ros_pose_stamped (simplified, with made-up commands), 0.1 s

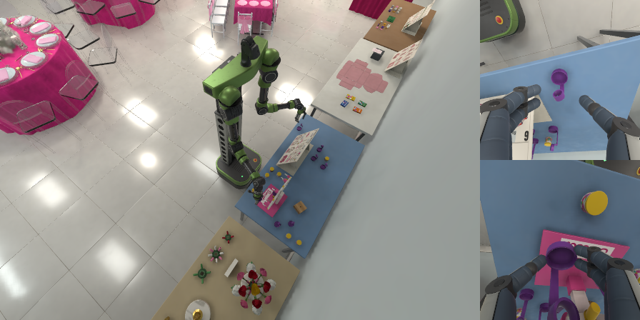R 506 -403 92, 15 12 -98, -28 96 7, 40, tips 0 -28 145, 12 29 146, -12 29 146. L 383 520 126, 26 -9 -96, 33 95 0, 58, tips 0 38 146, 12 -37 146, -12 -37 146. Base. Camera 634 -890 1746, -26 37 -89, 80 60 2
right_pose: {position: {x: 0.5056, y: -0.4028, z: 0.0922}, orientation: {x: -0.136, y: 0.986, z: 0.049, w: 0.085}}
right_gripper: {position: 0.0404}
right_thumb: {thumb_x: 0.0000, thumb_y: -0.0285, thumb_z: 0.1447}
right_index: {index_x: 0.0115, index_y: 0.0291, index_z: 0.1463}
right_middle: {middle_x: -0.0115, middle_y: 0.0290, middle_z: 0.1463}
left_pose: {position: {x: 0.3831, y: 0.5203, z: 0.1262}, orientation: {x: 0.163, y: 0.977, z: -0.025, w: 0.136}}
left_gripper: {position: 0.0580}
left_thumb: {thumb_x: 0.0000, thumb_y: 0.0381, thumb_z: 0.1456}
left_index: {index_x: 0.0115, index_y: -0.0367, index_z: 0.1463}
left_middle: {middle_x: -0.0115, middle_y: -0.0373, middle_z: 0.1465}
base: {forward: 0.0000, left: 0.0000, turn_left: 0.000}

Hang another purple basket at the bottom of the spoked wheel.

right_pose: {position: {x: 0.5057, y: -0.4030, z: 0.0923}, orientation: {x: -0.136, y: 0.986, z: 0.049, w: 0.085}}
right_gripper: {position: 0.0252}
right_thumb: {thumb_x: 0.0000, thumb_y: -0.0192, thumb_z: 0.1426}
right_index: {index_x: 0.0115, index_y: 0.0212, index_z: 0.1451}
right_middle: {middle_x: -0.0115, middle_y: 0.0210, middle_z: 0.1444}
left_pose: {position: {x: 0.3878, y: 0.5182, z: 0.1073}, orientation: {x: 0.163, y: 0.977, z: -0.025, w: 0.136}}
left_gripper: {position: 0.0586}
left_thumb: {thumb_x: 0.0000, thumb_y: 0.0383, thumb_z: 0.1456}
left_middle: {middle_x: -0.0115, middle_y: -0.0371, middle_z: 0.1465}
base: {forward: -0.0001, left: -0.0001, turn_left: 0.000}
